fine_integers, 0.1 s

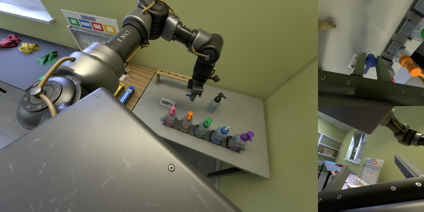R 154 173 263, 14 85 50, 78 -41 47, 110. L 536 194 174, 0 0 -100, -84 -55 0, 25. Base. Head 43 56. Camera 102 48 708, 41 38 -83, 68 -73 0
15437,17292,26286,-7090,-10780,-20560,11000,53612,19368,17382,-27619,14907,17,2504,0,0,0,7486,9844

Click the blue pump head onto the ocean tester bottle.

15409,17286,26281,-7087,-10785,-20560,11000,52581,12242,18707,-29620,10550,39,1440,-10,0,-2,7476,9844
